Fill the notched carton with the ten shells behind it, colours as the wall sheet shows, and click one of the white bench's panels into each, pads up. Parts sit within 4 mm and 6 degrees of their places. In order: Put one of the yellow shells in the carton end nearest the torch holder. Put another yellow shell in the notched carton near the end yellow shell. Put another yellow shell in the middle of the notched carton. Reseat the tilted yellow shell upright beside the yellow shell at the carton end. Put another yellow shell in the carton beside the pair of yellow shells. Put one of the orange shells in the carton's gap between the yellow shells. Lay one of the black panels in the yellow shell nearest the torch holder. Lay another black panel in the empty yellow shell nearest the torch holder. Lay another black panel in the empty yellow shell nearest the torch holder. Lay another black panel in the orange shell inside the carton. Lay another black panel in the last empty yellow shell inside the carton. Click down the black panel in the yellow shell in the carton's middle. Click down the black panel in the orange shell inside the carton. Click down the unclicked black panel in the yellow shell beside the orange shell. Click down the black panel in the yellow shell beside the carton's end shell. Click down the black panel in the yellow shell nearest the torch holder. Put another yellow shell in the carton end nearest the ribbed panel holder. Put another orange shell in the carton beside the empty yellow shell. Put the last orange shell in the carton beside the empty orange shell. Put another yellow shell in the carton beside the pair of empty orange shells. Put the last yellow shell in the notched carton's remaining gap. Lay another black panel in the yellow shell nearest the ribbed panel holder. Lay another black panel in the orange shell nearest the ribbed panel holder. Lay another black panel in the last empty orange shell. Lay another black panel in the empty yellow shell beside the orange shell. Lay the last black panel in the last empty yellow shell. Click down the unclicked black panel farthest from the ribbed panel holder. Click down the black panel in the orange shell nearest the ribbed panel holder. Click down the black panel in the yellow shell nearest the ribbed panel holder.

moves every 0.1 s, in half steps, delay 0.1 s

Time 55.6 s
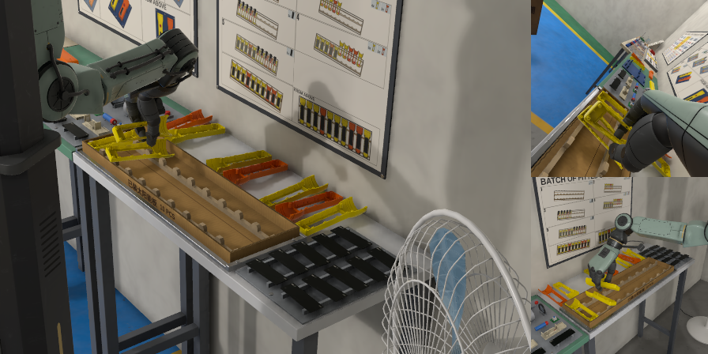C528 R443701680507599507440498580000t521543647i522569648m508554575r487552567e412635584

R507500490502502498500
R520502475504504498500
R533502456504506496500
R544504441506508494500
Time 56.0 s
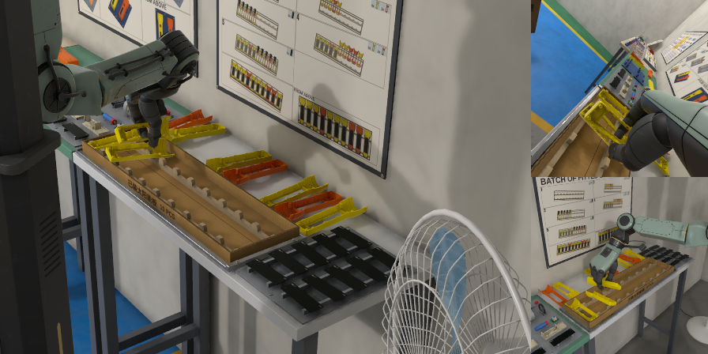C528 R446701676509599509442498581000t521543647i522569648m508554575r487552567e409635581

R552504435507510492500
R554506430505510492500
R550508433505508492500
R548512439505508492500
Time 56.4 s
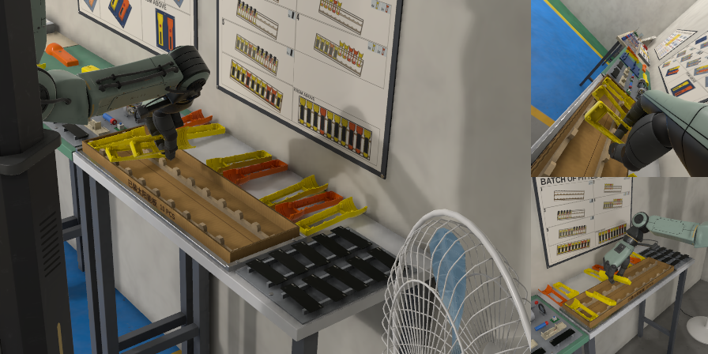C528 R457702662514598514447496585000t521543647i522569648m508554575r487552567e402634578

R535518454501506492500
R520524475500504494500
R509520489
hold
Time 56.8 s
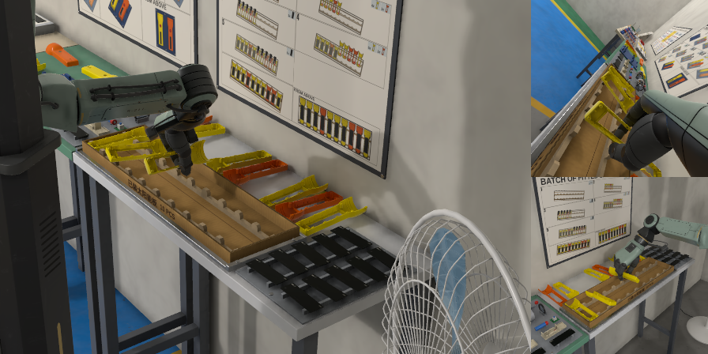C528 R464706654519597516451496587000t521543647i522569648m508554575r487552567e400634578

hold
R500506500493502492500
R500514498489502485500
R498518500489502483500
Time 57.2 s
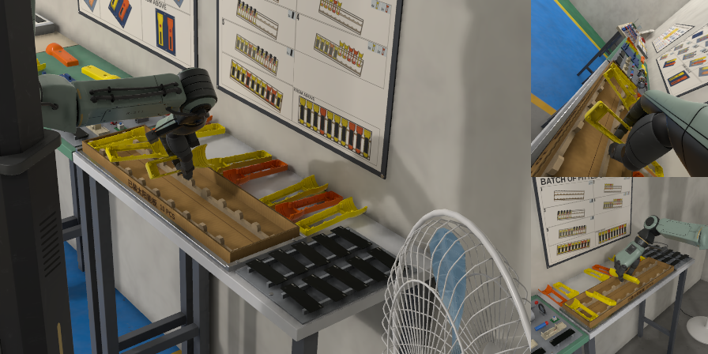C528 R464708653523597512451501587000t521543647i522569648m508554575r487552567e399634577

R498518500491502487500i500496499
R500516500
R500514500
hold
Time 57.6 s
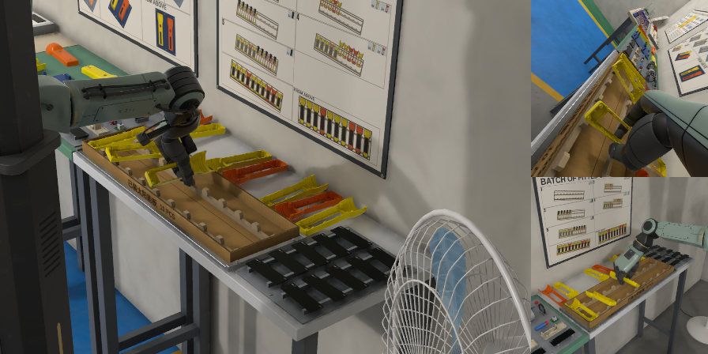C528 R464711653530595507452509588000t521543647i522569648m508554575r487552567e398634575

hold
hold
R500500498500498502500t500507498i500497499
R498500498502496504500t500502500i500499500
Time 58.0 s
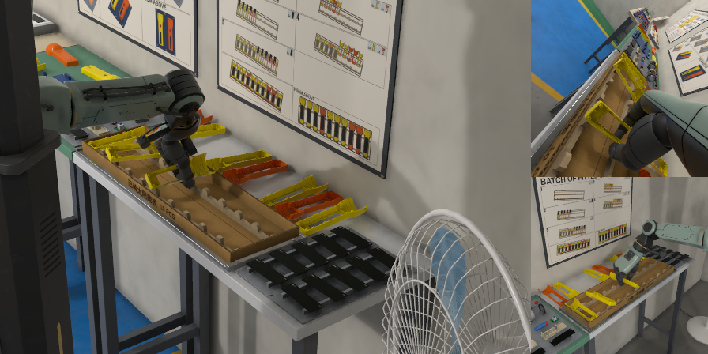C528 R464712653530595507452509587000t521543647i522569648m508554575r487552567e398634575

R498500500502492504500t500499500i500501500
R496498502502490506500
R494498502502492506500i500501500
R494498500502492506500t500500499
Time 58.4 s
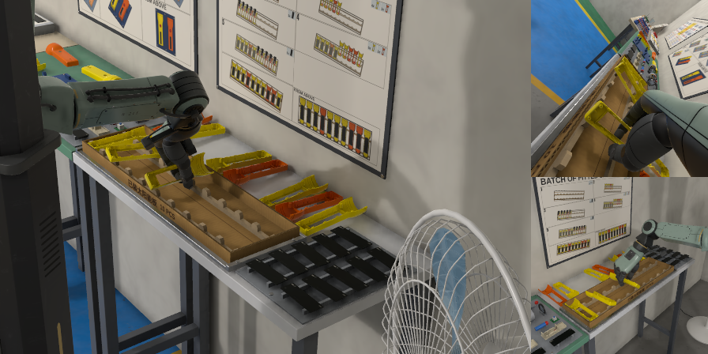C528 R463711653526596511447505585002t520541648i522570648m508554576r487552567e400634577

R494498502502492506500t500498500i499503500
R496500502502492506500t500490500i499510500m500499503r500498503
R496500504502494506500t499484500i498514501m500499505r500497507
R494498504500496506500t499487501i498512502m500499509r500497509
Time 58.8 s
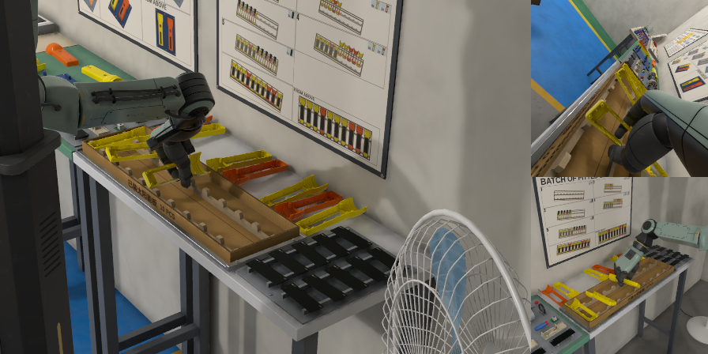C528 R462711654521597514442501581011t520535648i521577648m508554577r487551569e402635579

R492500505t499494501m500499505r500499507
R492500507500498500500m500500503r500500505
R493500508m500500503r500500503
R493500510r500500502
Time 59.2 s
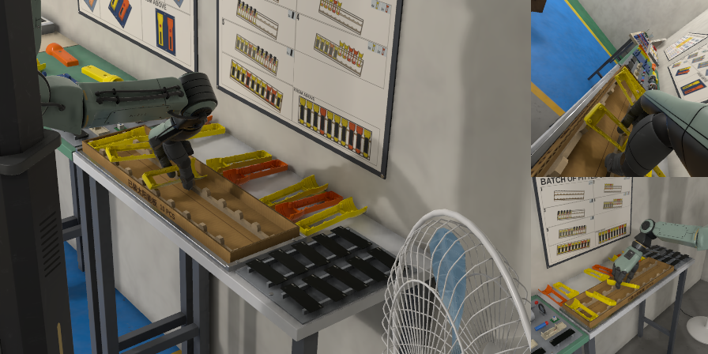C528 R460711655520597514440500580025t519526649i519587650m508553584r487549578e402635579

R495500508
R495500508m500500503
R494500506
R496500504m500500503
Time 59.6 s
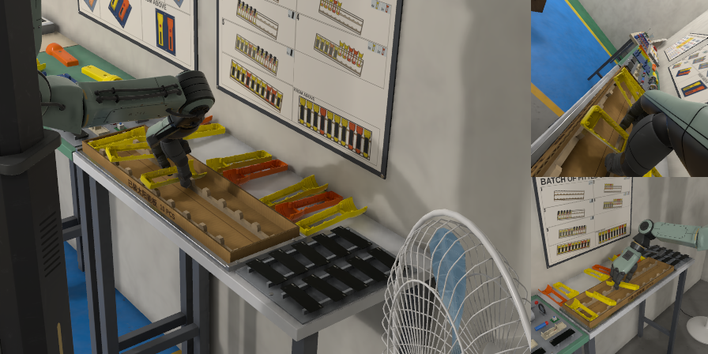C528 R459711657520597514440500580025t519526649i519587650m508552588r487549579e402635578

hold
hold
hold
R502498500503494514500
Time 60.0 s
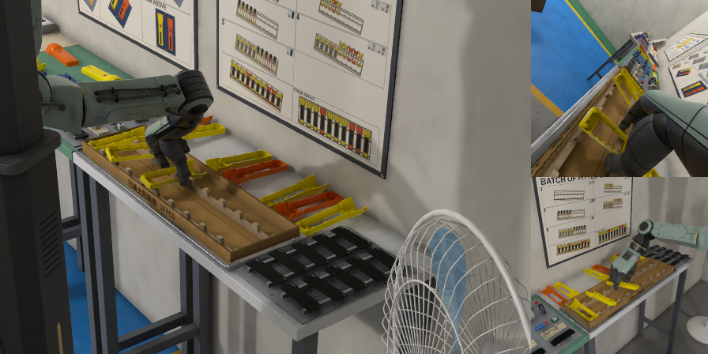C528 R459711658520597514440500580025t519526649i519587650m508552589r487549579e402635578

R506494498504488530500
R512492497505486540500
R512492495503484542500
R510492497503484540500
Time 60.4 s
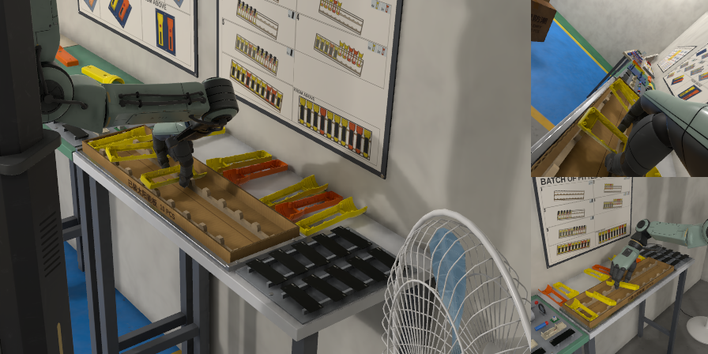C528 R459710657493598518435481574025t519526649i519587650m508552589r487549579e415635587

R508494497502488532500
R504496498501494518500
hold
hold
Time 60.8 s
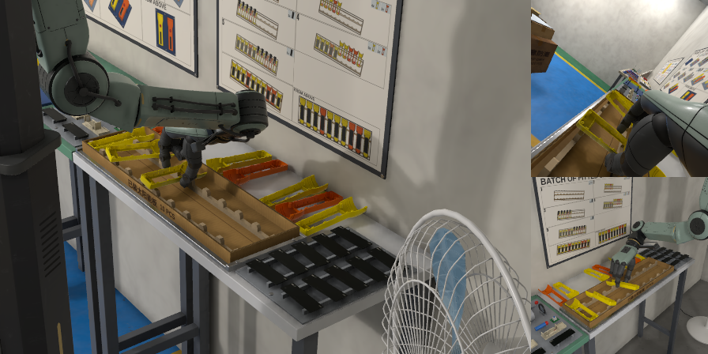C528 R459709657477595519435470570025t519526649i519587650m508552589r487549579e424635592

R500500500498498500500
hold
hold
Rt500502500i500497500
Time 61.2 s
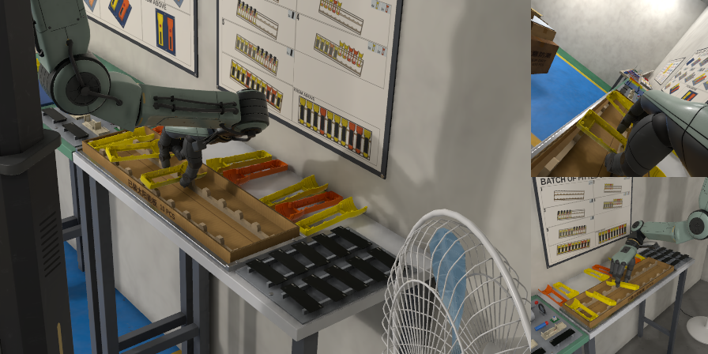C528 R459709657477596518434471569025t519526649i519587650m508552589r487549579e425635592

Rt500505500i501494500
Rt500505500
Rt500505500i501494500
Rt500501500i500498500
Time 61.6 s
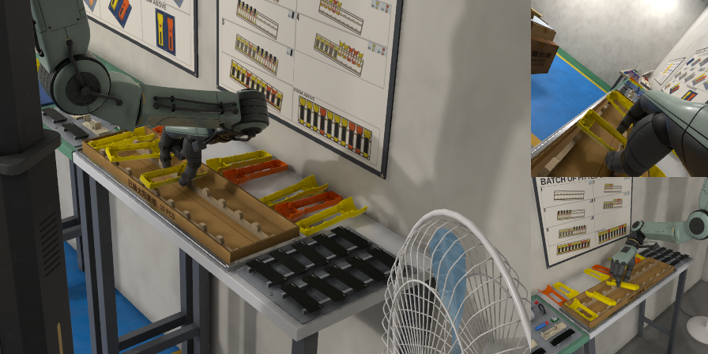C528 R459709657477596518434471569018t520530649i520582651m508552590r487549579e425635592

Rt500505499i500494499m500500499r500500499
Rt501510497i501489497m500499496r500500496
Rt501513497i502487497
R500498500500502498500i502488497m500500496r500500496
R498494502495504492500t501513497i502487497m500500496r500500497
R496488502491508483500m500500496r500500497
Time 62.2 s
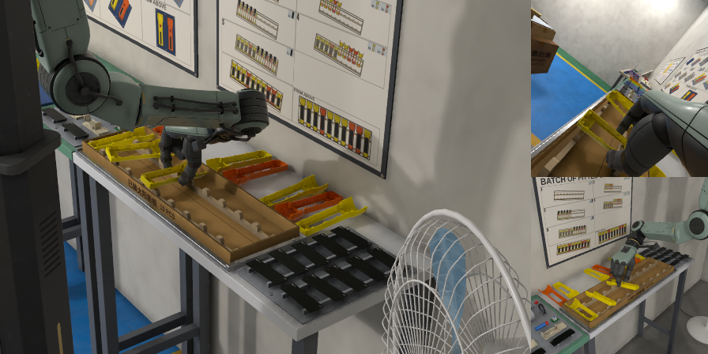C528 R460709657478596518434472570015t520531648i521580650m508552585r487549575e423635591

R494480504488512471500m500500496r500501497
R492476507486514465500
R492480507486512471500m500500496r500501497
R496486504491510481500
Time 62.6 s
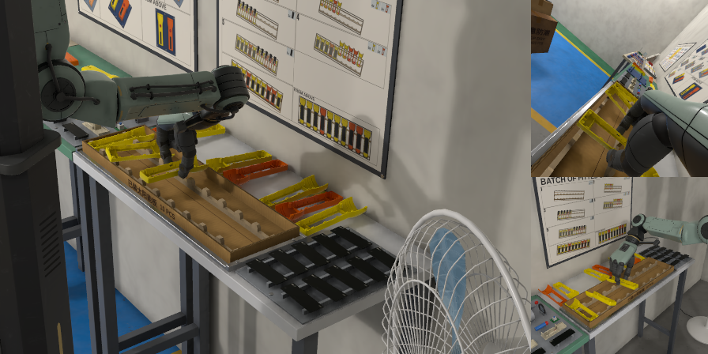C528 R459704657502600507438496578015t520532648i521580650m508552580r487550571e411635585

R500492502495506490500m500501497r500501497
hold
hold
Rm500502499r500501499
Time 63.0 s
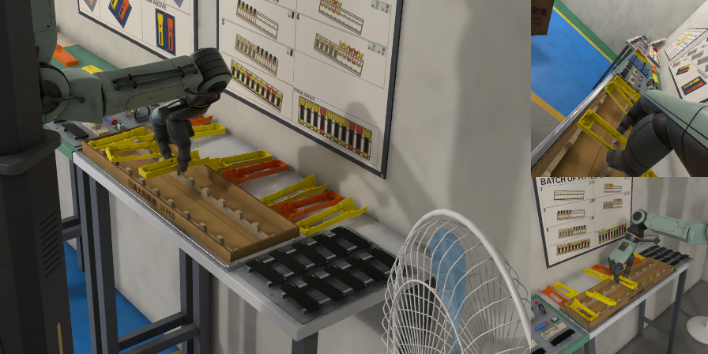C528 R459703658507600505440500580015t520532648i521580650m508553577r487551568e409635583

R500504500502498500500
R502518500
R502532502504500500500
R500536502
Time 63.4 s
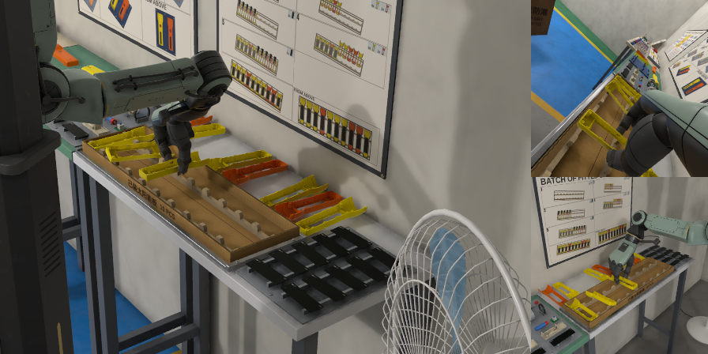C528 R460706658507600506439499579016t520532648i521580650m508554576r487552567e409635584

R500528500
R500516498500500500500
hold
hold
